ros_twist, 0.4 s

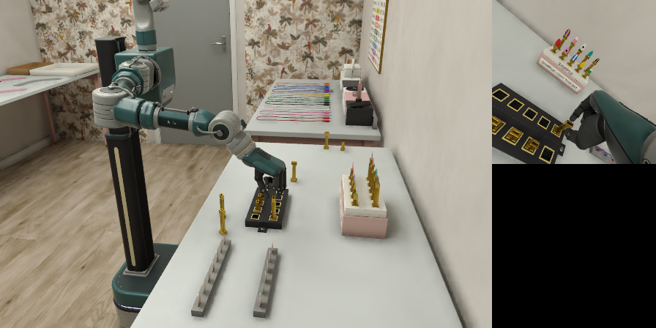R 584 -527 92, 8 -1 -100, 100 -1 8, 6, tips 15 30 124, 16 60 126, 7 44 71, -10 41 64, -21 39 58. Base. Camera 687 -1475 579, -17 91 -39, 98 17 -2

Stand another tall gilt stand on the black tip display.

twist: {linear: {x: -0.195, y: 0.020, z: 0.034}, angular: {x: 0.01, y: 0.02, z: 0.70}}
gripper: {position: 0.011}
thumb: {thumb_x: 0.000, thumb_y: 0.003, thumb_z: 0.000}
index: {index_x: 0.000, index_y: 0.000, index_z: 0.000}
middle: {middle_x: 0.000, middle_y: 0.000, middle_z: 0.004}
ring: {ring_x: 0.000, ring_y: 0.000, ring_z: 0.005}
little: {little_x: 0.000, little_y: 0.000, little_z: 0.003}
cmd_vel: {linear: {x: 0.000, y: 0.000}, angular: {z: 0.000}}
